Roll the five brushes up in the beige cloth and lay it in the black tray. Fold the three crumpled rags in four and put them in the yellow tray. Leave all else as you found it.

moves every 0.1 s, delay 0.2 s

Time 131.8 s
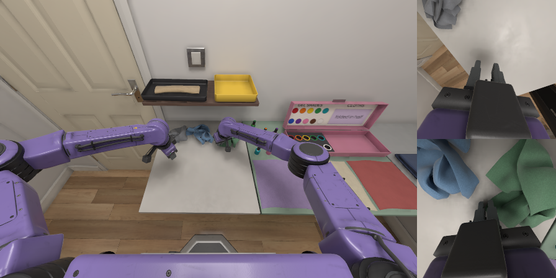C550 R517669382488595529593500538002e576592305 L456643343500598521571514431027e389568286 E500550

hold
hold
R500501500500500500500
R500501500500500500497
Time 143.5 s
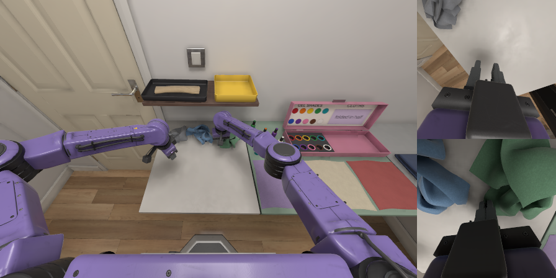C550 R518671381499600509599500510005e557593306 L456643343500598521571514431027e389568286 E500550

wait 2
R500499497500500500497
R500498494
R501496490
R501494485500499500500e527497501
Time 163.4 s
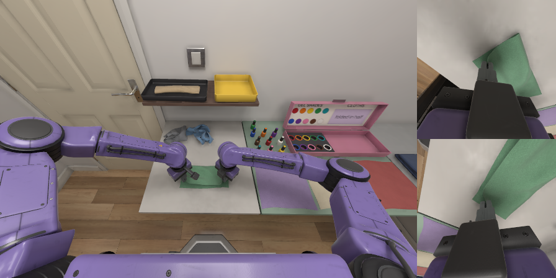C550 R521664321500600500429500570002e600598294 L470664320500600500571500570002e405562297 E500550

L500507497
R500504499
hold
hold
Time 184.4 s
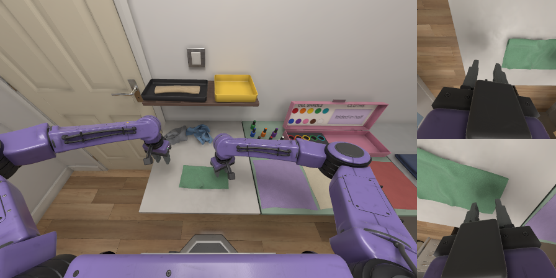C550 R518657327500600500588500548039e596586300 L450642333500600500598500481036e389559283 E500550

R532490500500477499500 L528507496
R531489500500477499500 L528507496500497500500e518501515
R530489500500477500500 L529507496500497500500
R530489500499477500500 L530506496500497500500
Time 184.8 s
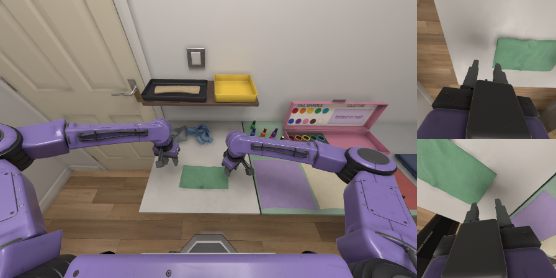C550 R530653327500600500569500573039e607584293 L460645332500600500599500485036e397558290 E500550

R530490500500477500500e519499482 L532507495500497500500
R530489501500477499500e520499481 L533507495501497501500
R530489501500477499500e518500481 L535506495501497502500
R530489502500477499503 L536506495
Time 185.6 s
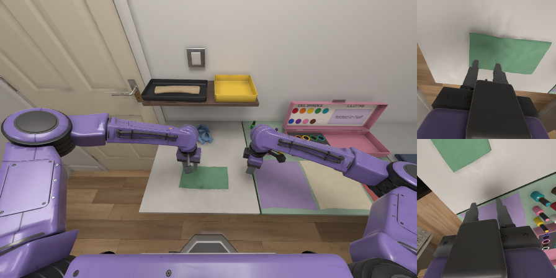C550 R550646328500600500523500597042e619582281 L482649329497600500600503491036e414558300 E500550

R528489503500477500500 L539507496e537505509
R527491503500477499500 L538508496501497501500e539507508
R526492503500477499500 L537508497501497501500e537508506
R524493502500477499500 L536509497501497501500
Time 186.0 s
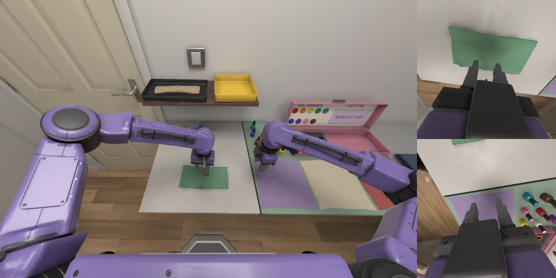C550 R560642328500600500495500600042e624581275 L495652327495600500600505495036e427559304 E500550

R523494501500477500500 L534510497500497501500
R521495501500477500500 L532511498500497501500
R521497501500478500500 L530514498500498501500
R519498500499480500500 L528517499500499501500e529516499
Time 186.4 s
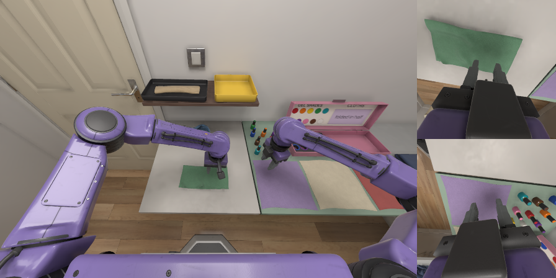C550 R568639329500600500468500595042e627580270 L508655327493600500600507498036e440562306 E500550

R517499500499482500500 L525521500e527521499
R514500500500485500500 L522524500e522522498
R511500500500488500500 L517522500e518520498
R508500500500491500500 L512518500
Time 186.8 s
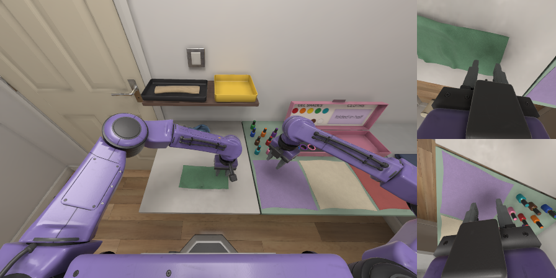C550 R575638329500600500445500584042e629580266 L518660326491600499600509500036e451567306 E500550

L507511500
R502500500
hold
hold
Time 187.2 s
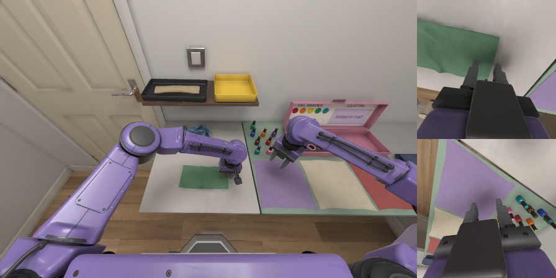C550 R578638330500600500435500576042e630580264 L523667326491600499600509500036e457573305 E500550

L500503500501499500500
L501506500
L502508500
L502508500
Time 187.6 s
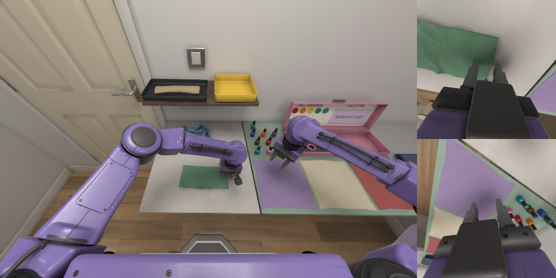C550 R578638330500600500435500576042e630580264 L523668326491600500600509501036e457573305 E500550

L501506500
hold
hold
hold
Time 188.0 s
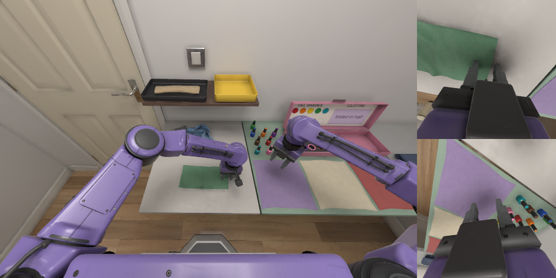C550 R578638330500600500435500576042e630580264 L524670326491600500600509501036e458575305 E500550

L499501500500500500496
L498501500500500501491
L497501500
L496501500500500502496
L495501500
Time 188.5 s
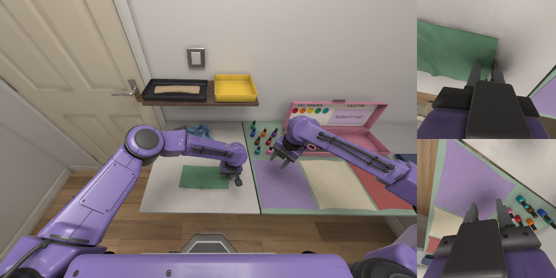C550 R578638330500600500435500576042e630580264 L524670326491600500600509501027e458575305 E500550

L495501500500500502494
L495501500500500502500
L496501500500500502496
L496501500500500502500
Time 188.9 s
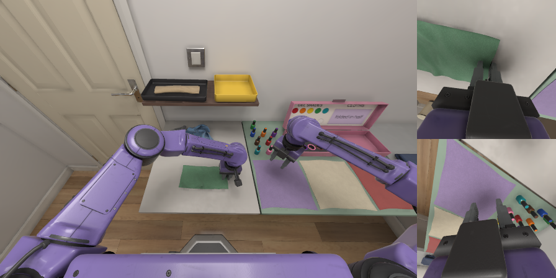C550 R578638330500600500435500576042e630580264 L523670326490599500599510501018e458575305 E500550

L496501500500500502495
L496502500
L496502500500500501496
L496502500500500502500
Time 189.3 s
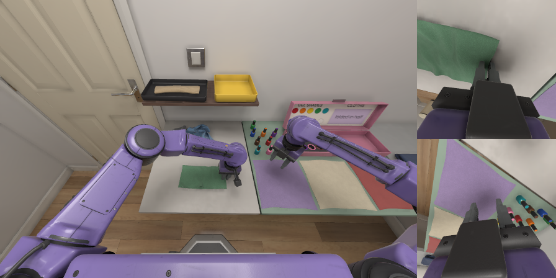C550 R578638330500600500435500576042e630580264 L521670327488599500599512501011e458574305 E500550

L496503500500500502497
L497503500
L497503500500500501500
hold
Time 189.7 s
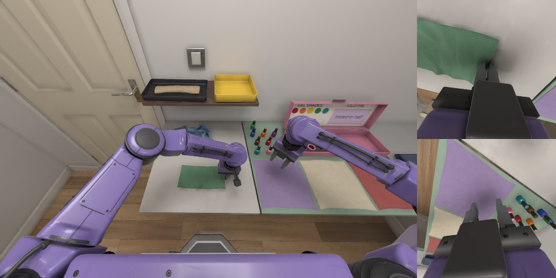C550 R578638330500600500435500576042e630580264 L520670327486599500599514501008e459574305 E500550

L498503500500500501497
hold
L499503500500500500497
hold
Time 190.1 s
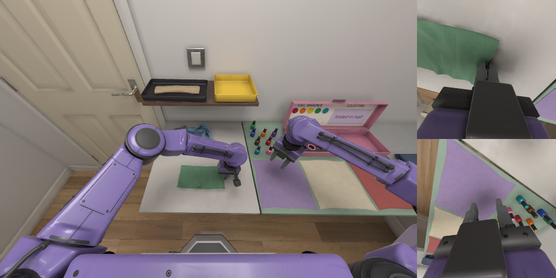C550 R578638330500600500435500576042e630580264 L520670327485599501599515501007e459574305 E500550

hold
L499500500
L499497500500500500509
L498495500500500497500e489499503
L498494500500500494529e483497504
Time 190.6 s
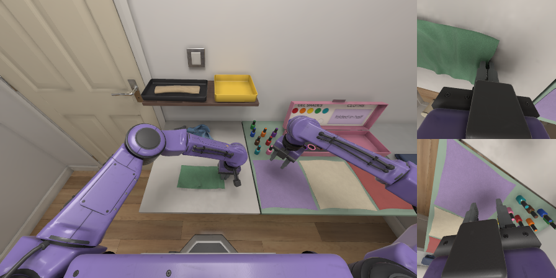C550 R578638330500600500435500576042e630580264 L520670327484599501599515501006e459573305 E500550

L496494500499500491500
L494494500500500491500
L495497499500500493500
hold
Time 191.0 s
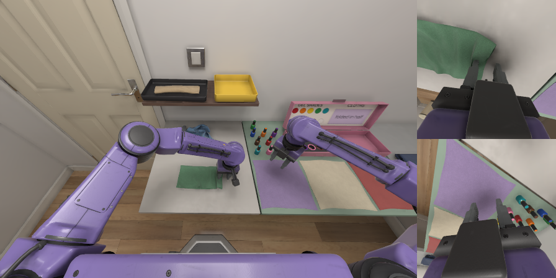C550 R578638330500600499435500576042e630580264 L519668326490599501599510501036e454572305 E500550

hold
hold
hold
L499500500500500500495
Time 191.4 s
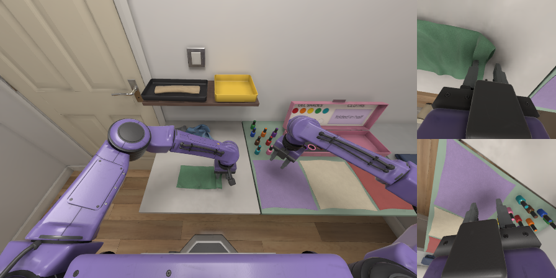C550 R578638330500600500435500576042e630580264 L518667326496600501600504501036e450571306 E500550

L497501499499500501500
L495503498
L495506498499500502500
L496507499
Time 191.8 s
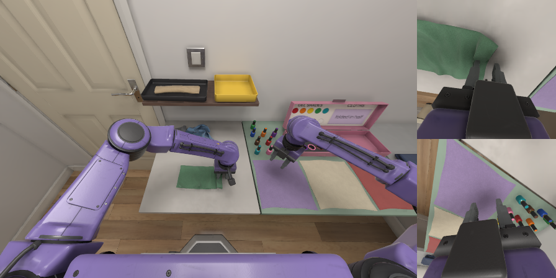C550 R578638330500600500435500576042e630580264 L518667326496600501600504501031e450571306 E500550

L498508500
L499507500
L499507500
hold
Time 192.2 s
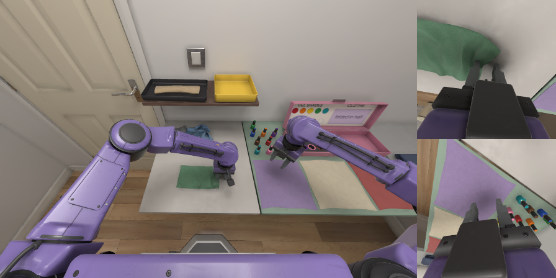C550 R578638330500600500435500576042e630580264 L517669326494600500600506501031e450572306 E500550

hold
L500503500500500500497
hold
L500503500500500500497
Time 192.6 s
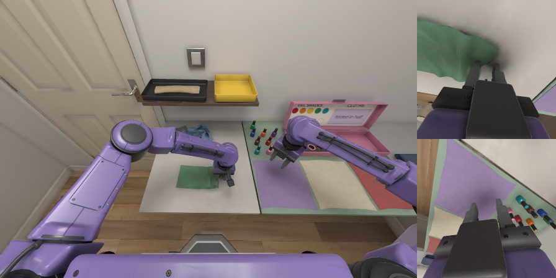C550 R578638330500600500435500576042e630580264 L516670326494600500600506501031e450572306 E500550

hold
hold
hold
hold
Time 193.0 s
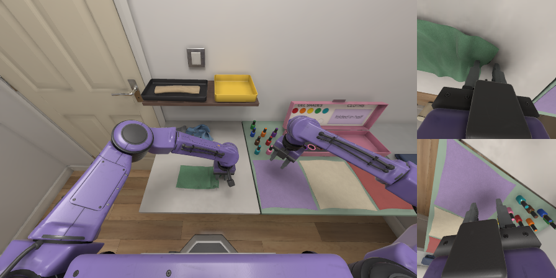C550 R578638330500600500435500576042e630580264 L516670326493600500600507501028e451572306 E500550

hold
L499502499499500499497
L498502499499500500500
L497503500499500500495
L497503500500500501491
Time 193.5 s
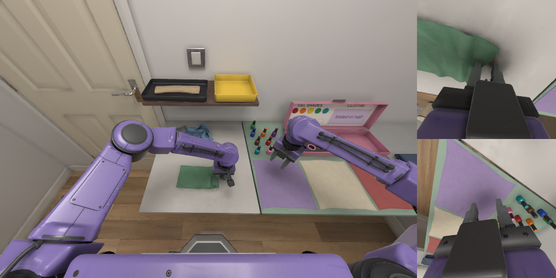C550 R578638330500600500435500576042e630580264 L516670326493600500600507501025e451572306 E500550

L497503500
L497503499500500501496
L497503500
L497503500499500500497
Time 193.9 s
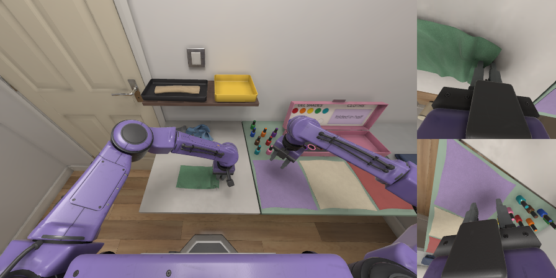C550 R578638330500600500435500576042e630580264 L515670326491600500600509501013e451572306 E500550

L496503500
L496503500500500499497
L496503500
L497503500500500500497
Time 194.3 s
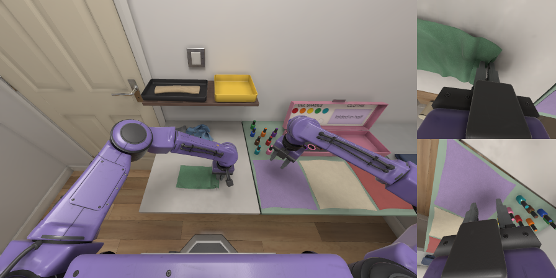C550 R578638330500600500435500576042e630580264 L514670326491600500600509501003e450572306 E500550

L497503500
hold
hold
L499501500
L501499500e497502500
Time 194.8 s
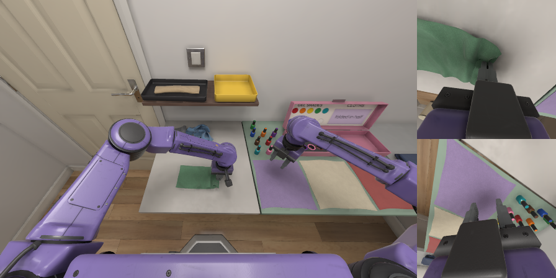C550 R578638330500600500435500576042e630580264 L514670326491600500600509501002e450571307 E500550

L503495500
L505491500
L505487500500500499500
L503484499500500498500
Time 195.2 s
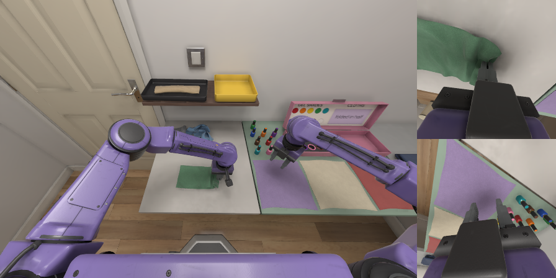C550 R578638330500600500435500576042e630580264 L514669326491600500600509501002e449571306 E500550

L500482499500500497500
L498481500500500495500
L496480501500500495500e482491501
L495480500500500495500
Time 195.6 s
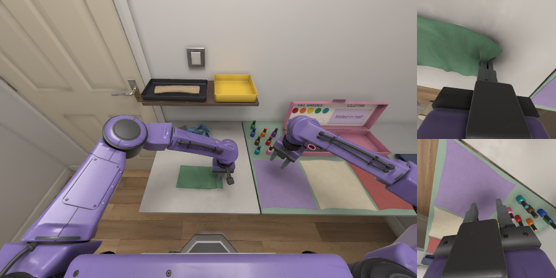C550 R578638330500600500435500576042e630580264 L515663326493600500600507501002e448568306 E500550

L495483500500500496500
L496487500
L498493500499500498500
L499497500
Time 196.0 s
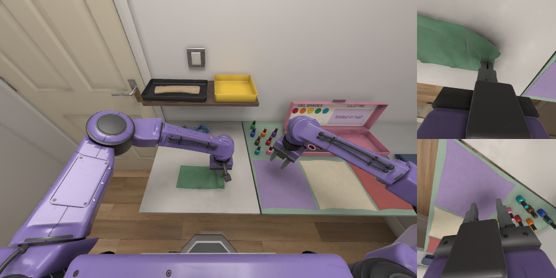C550 R578638330500600500435500576042e630580264 L513657326500600500600500501002e441564306 E500550

hold
hold
L501502500
L502504499
L505508499
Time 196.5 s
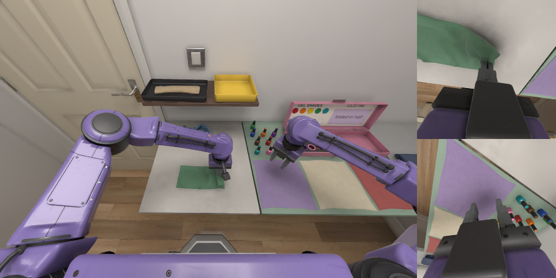C550 R578638330500600500435500576042e630580264 L513656326500600499600500501002e440564306 E500550

L506511499
L507513499
L507513499
L507512499
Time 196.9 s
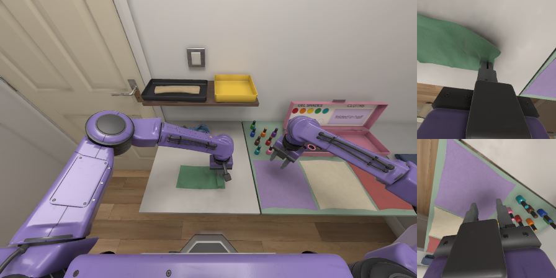C550 R578638330500600500435500576042e630580264 L515658325500600499600500501002e442565306 E500550

L507513499
L506513500e506510500
L505512500e504510500
L504512500e503510500
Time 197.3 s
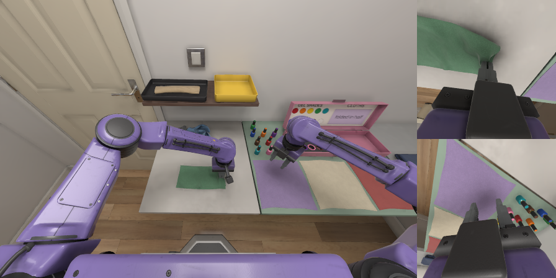C550 R578638330500600500435500576042e630580264 L517663325500600499600500501002e445568307 E500550

R500499500 L503511500e504508500
L502510500e503507500
L502507500e503505500
L501505500e502503500
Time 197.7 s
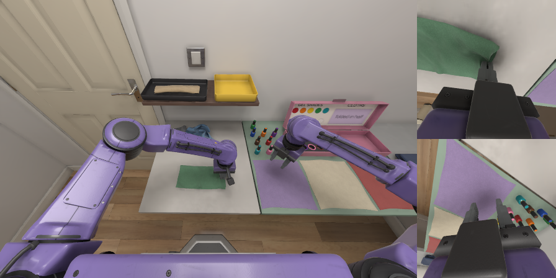C550 R578638330500600500435500576042e630579264 L519667325500600499600500501002e448572307 E500550

Le501502500
hold
hold
L500499500
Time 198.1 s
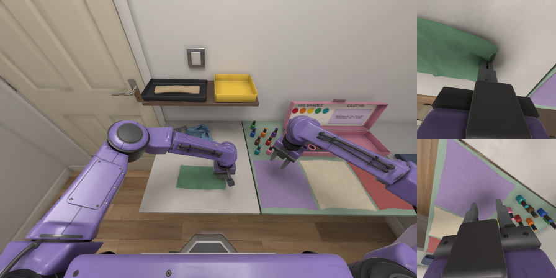C550 R578638330500600500435500576042e630580264 L519669325500600499600500501002e448573307 E500550

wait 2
L499500498
L498500496
L497500495
L496500494
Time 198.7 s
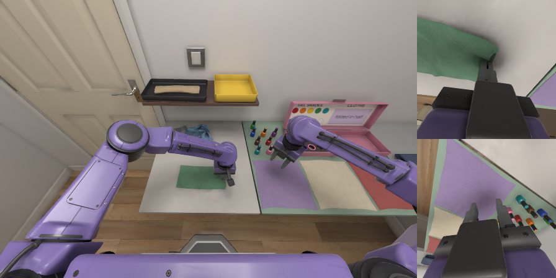C550 R578638330500600500435500576042e630580264 L519669325500600499600500501002e448573307 E500550

hold
hold
hold
hold
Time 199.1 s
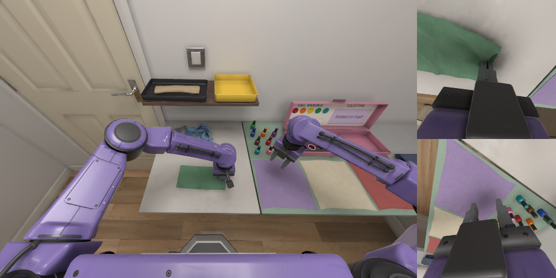C550 R578638330500600500435500576042e630580264 L518669323500600500600500501002e447572307 E500550

L500500500500499500518
hold
hold
hold
hold
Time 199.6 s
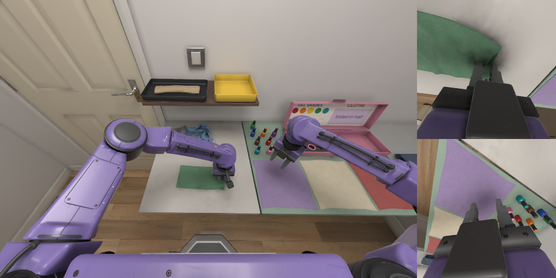C550 R578638330500600500435500576042e630580264 L518669323500600499600500501020e447571307 E500550

hold
L500496500500500500512
L500494501500500501522
L502495503501500503500
L504499505501500504500
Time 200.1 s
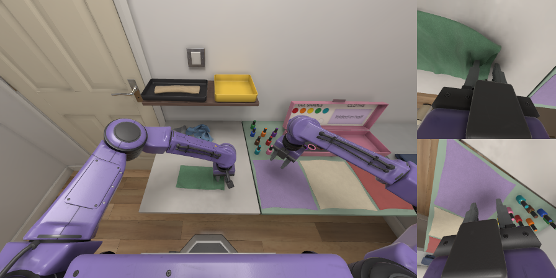C550 R578638330500600500435500576042e630580264 L518668323500600499600500502042e447571307 E500550

L504501505
L502501503500500502500
hold
hold
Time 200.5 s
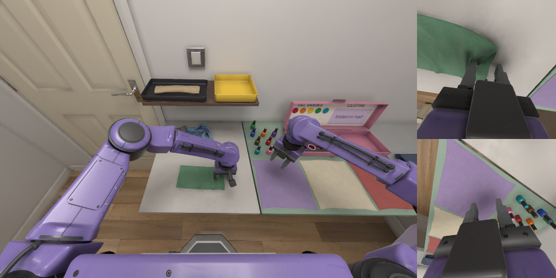C550 R578638330500600500435500576042e630580264 L519668325497600500600503502042e450571306 E500550

hold
L500500499500504500500
L501500498500508500497
L500500496500515499500e494504501
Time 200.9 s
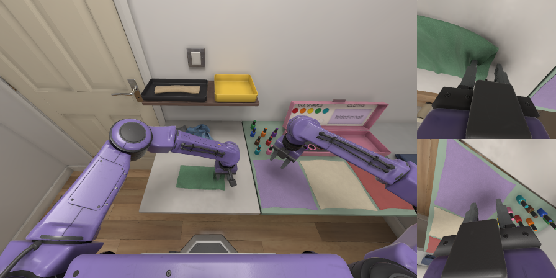C550 R578638330500600500435500576042e630580264 L519668325496600500600504501042e451571306 E500550

L500500495500519499500e492505501
L500500494499522499500e491506501
L500500494499523499497e494505501
L500500495499523499500e493506501
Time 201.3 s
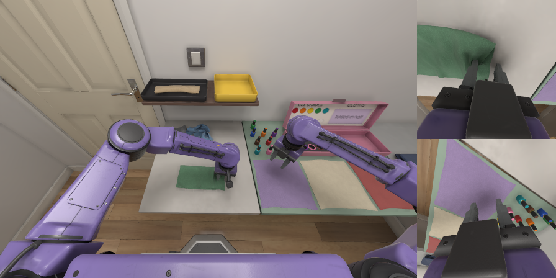C550 R578638330500600500435500576042e630579264 L519667324497600501599503484039e449572306 E500550

L500500495500523499500
L499500495500523499500
L499500496500522499497
L499500497499522499500
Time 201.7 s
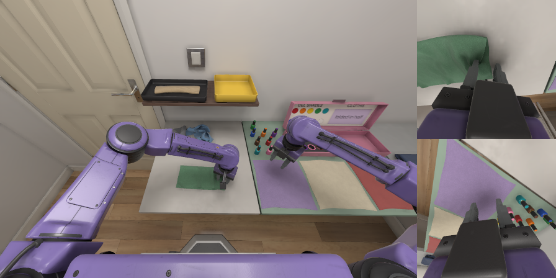C550 R578638330500600500435500576042e630580264 L519668322498600501590502457036e447574307 E500550

L500500497499523499500e494506500
L499500498500523500500
L498500498502523500497
L497500499503522501500e495503500
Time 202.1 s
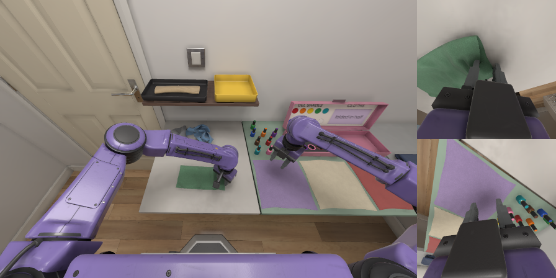C550 R578638330500600500435500576042e630580264 L519668321500600500575500434033e445575307 E500550

L497500499504522501500
L496500500504522502500
L496500500504523502497
L496500500504523502500e494502500
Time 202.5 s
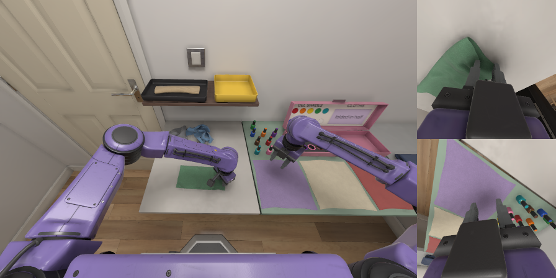C550 R578638330500600500435500576042e630580264 L518668320499600504555504417030e444577307 E500550

L496500500504523501500
L496500500503522501500
L497500501504522502497
L498500501504522502500
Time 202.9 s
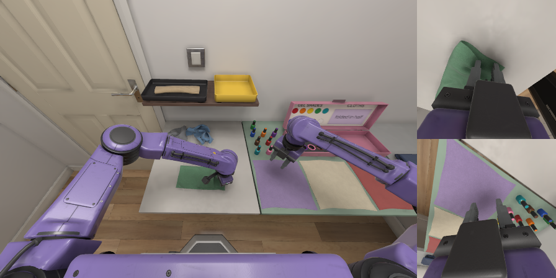C550 R578638330500600500435500576042e630580264 L517668320499600509530509405027e442577307 E500550

L499501500504521502500e497502500
L499502500502515501500
L499504500
L499504500
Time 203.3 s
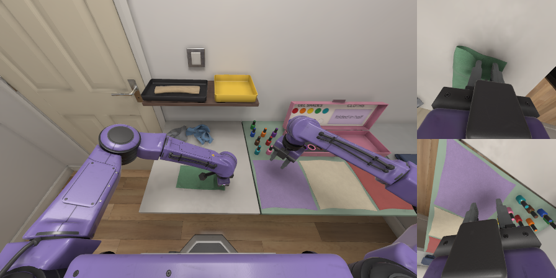C550 R578638330500600500435500576042e630580264 L516668321500599513504513401024e441577307 E500550

L500505500
hold
hold
hold
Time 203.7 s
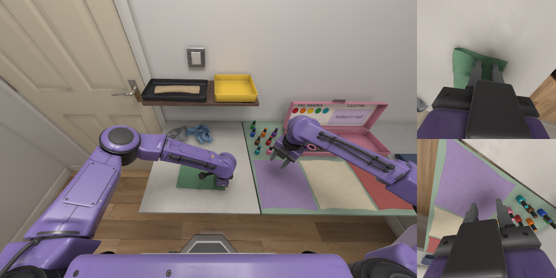C550 R578638330500600500435500576042e630580264 L516669321500599514500514401024e441578307 E500550

L500501501503500500506
L500500502506500500512
L500499503508500500500
L500499503509500500507
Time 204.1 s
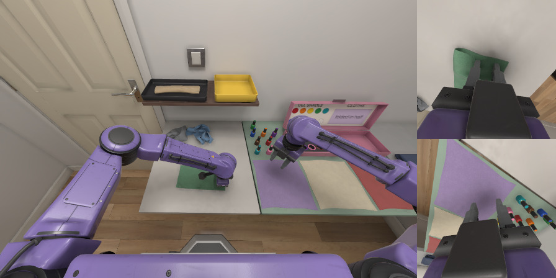C550 R578638330500600500435500576042e630580264 L516669321500599515500515401035e441578307 E500550

L500499504509499500500
L500500504509499500506e503497501
L500499505510500500500e503498500
L499499504510500500506
